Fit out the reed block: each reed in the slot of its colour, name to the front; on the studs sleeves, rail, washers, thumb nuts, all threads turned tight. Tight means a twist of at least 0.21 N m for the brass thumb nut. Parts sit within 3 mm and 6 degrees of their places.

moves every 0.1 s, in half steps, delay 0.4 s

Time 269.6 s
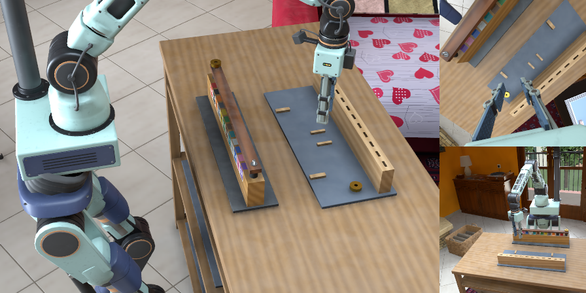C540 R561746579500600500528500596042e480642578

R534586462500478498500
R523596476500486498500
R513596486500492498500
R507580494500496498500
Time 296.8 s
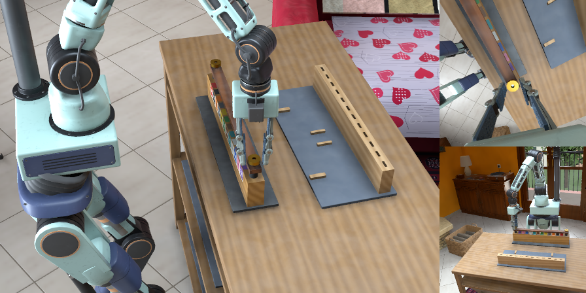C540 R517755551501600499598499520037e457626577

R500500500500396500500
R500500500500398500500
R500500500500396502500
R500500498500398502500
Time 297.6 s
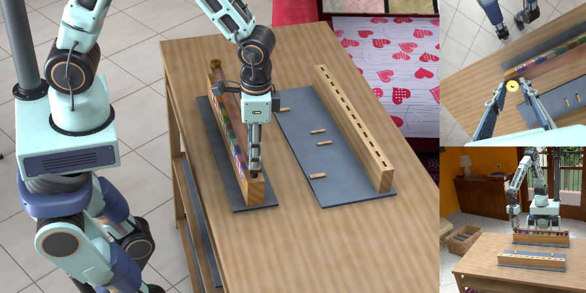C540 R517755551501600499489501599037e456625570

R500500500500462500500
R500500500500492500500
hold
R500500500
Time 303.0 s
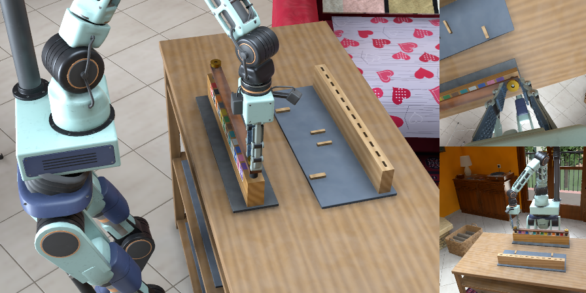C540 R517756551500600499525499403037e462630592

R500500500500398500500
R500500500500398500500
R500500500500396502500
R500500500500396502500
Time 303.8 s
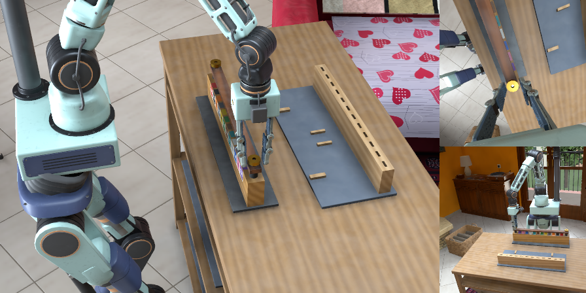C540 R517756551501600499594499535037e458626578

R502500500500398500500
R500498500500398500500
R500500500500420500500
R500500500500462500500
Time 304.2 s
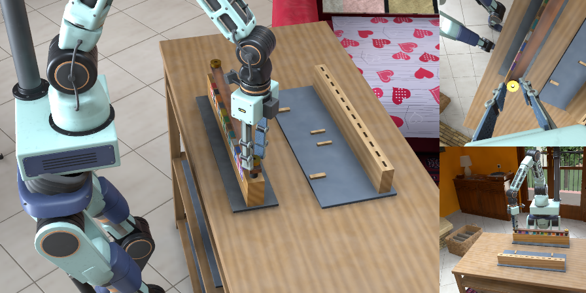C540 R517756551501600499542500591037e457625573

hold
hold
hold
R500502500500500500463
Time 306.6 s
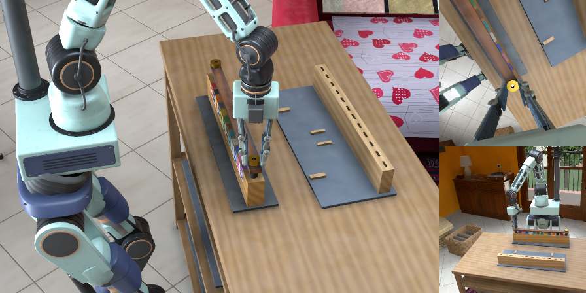C540 R517756551500600499597499475027e459627583

R500500500498606499500
R500500500498606499500
R500500500498608499500
R500500500498584499500
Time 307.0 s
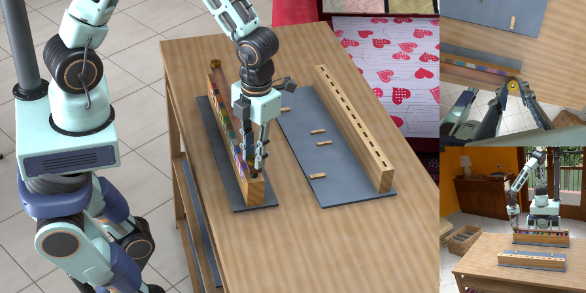C540 R517756551500600499549499413027e461630590

R500500500498542499500
hold
hold
R500500500500504500523
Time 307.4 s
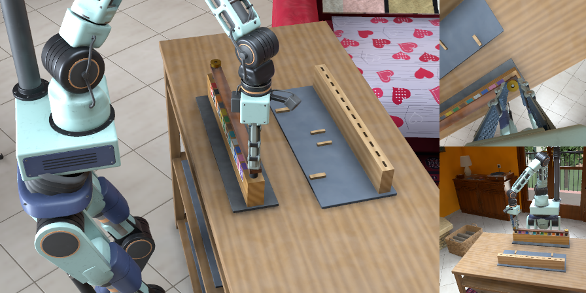C540 R517756551501600499479499402027e463633597

hold
hold
hold
hold
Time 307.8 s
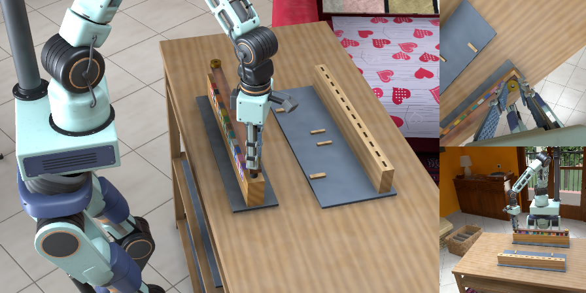C540 R517756551501600498475499403028e463633598

hold
R500496500
R500478500
R498456500
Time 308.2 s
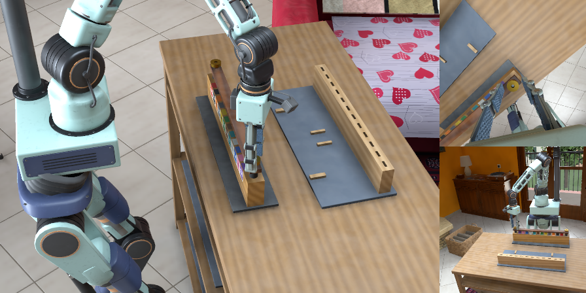C540 R517756551501600498473499404050e463633598

R486436503
R473424507
R453428510e418466496
R437440514e414472503
R436460516e426480509
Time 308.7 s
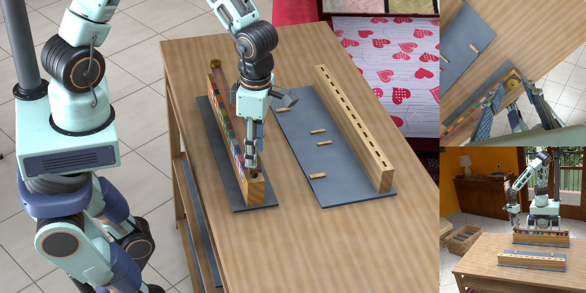C540 R517749551501600498473499404050e456629597

R444476514e447494518
R467488508501500504500e474502521
hold
hold
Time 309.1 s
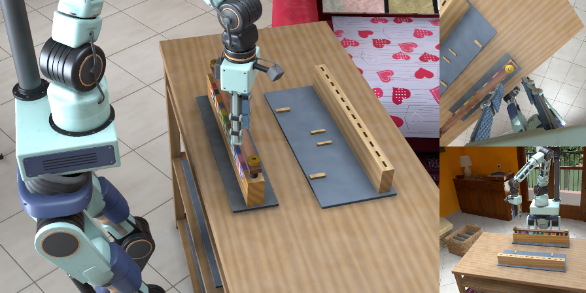C540 R506735554502600499473499404050e438622597

hold
hold
hold
hold
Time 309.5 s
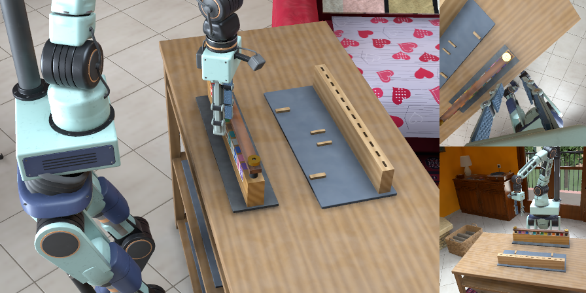C540 R500732555501600499473499404050e434622599

hold
hold
hold
hold
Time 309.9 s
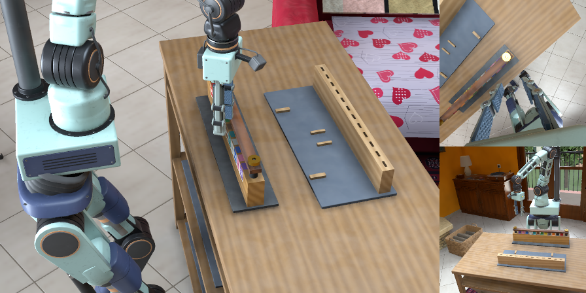C540 R500732555500600499473499404050e434622599

hold
hold
hold
hold
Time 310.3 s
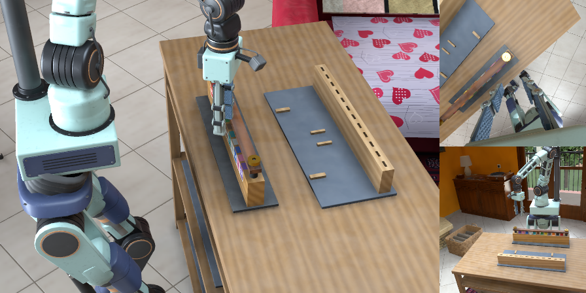C540 R500732555500600499473499404050e434622599

hold
hold
hold
hold
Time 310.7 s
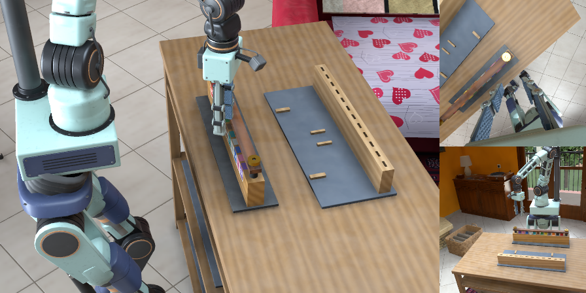C540 R500732555500600499473499404050e434622599

done
